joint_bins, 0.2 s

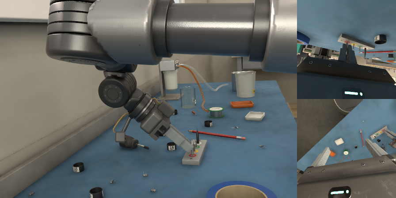R joints 141 21 -90 116 -84 50 -172, 367 -123 1151, 0 0 -100, 0 100 0, 110. L joints 100 33 -109 93 -65 51 14, 454 170 888, -53 -46 -71, 65 -76 1, 6. Torso joints 633. Camera 56 684 1145, 69 -69 -21, -72 -69 -9

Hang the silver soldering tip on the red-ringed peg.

128 128 128 128 128 128 128 255 127 128 127 127 128 127 127 1 128
